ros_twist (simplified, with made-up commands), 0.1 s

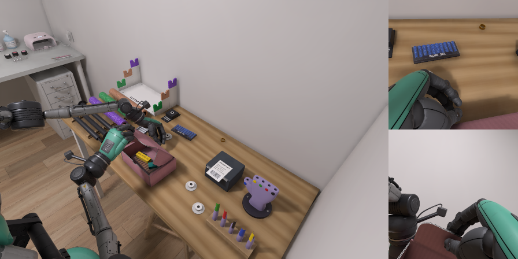R 501 29 205, 89 23 -41, 42 -2 91, 0, tips 16 42 124, 24 55 126, 7 54 126, -10 42 56, -22 41 51. L 638 28 56, -19 -63 -76, -95 -7 30, 0, tips 17 -43 123, 24 -59 125, 6 -50 125, -10 -41 61, -22 -41 55. Base. Camera 182 -531 761, 59 47 -66, 66 -75 5

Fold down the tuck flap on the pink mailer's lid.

right_twist: {linear: {x: -0.035, y: 0.005, z: -0.046}, angular: {x: -0.04, y: -0.60, z: -0.08}}
right_gripper: {position: 0.000}
right_thumb: {thumb_x: 0.000, thumb_y: 0.000, thumb_z: 0.000}
right_index: {index_x: 0.000, index_y: 0.000, index_z: 0.000}
right_middle: {middle_x: 0.000, middle_y: 0.000, middle_z: 0.000}
right_ring: {ring_x: 0.000, ring_y: 0.000, ring_z: 0.000}
right_little: {little_x: 0.000, little_y: 0.000, little_z: 0.000}
left_twist: {linear: {x: 0.000, y: 0.000, z: 0.000}, angular: {x: 0.00, y: 0.00, z: 0.00}}
left_gripper: {position: 0.000}
left_thumb: {thumb_x: 0.000, thumb_y: 0.000, thumb_z: 0.000}
left_index: {index_x: 0.000, index_y: 0.000, index_z: 0.000}
left_middle: {middle_x: 0.000, middle_y: 0.000, middle_z: 0.000}
left_ring: {ring_x: 0.000, ring_y: 0.000, ring_z: 0.000}
left_little: {little_x: 0.000, little_y: 0.000, little_z: 0.000}
cmd_vel: {linear: {x: 0.000, y: 0.000}, angular: {z: 0.00}}
